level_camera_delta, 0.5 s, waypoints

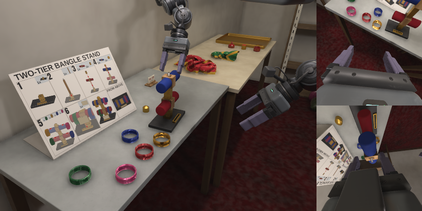R 52 316 896, -23 81 -53, 91 -1 -41, 62. L 263 370 625, -71 69 13, 19 1 98, 88. Base. Camera 532, 0 47 88, 100 -1 0

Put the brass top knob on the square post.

R440505537519513485500 L500500500 B499500500
